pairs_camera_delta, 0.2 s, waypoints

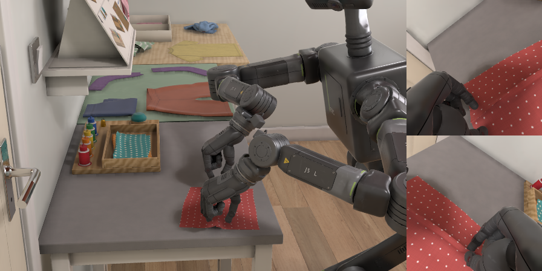R 38 113 1486, 1 97 24, -100 3 -8, 0, tips 15 41 123, 17 54 124, 7 45 63, -10 43 56, -22 41 51. L 35 185 1336, 0 86 51, 100 5 -7, 16, tips 15 -25 125, 15 -69 126, 6 -44 74, -10 -40 66, -21 -39 59. Base. Camera 1478, 0 -93 -38

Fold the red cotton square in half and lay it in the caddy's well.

R: position x=+0 y=+0 z=+0 rotation rx=-0.1 ry=-0.4 rz=+0.0 thumb thumb_x=+1 thumb_y=+9 thumb_z=-3 index index_x=+2 index_y=-10 index_z=-4 middle middle_x=+0 middle_y=+0 middle_z=+0 ring ring_x=+0 ring_y=+0 ring_z=+0 little little_x=+1 little_y=-1 little_z=+1 | L: position x=+0 y=+11 z=+5 grip=+1 thumb thumb_x=+0 thumb_y=+1 thumb_z=+0 index index_x=+0 index_y=+0 index_z=+0 middle middle_x=+0 middle_y=+0 middle_z=+0 ring ring_x=+0 ring_y=+0 ring_z=+0 little little_x=+0 little_y=+0 little_z=-1 | base forward=+0 left=+0 turn_left=+0.0
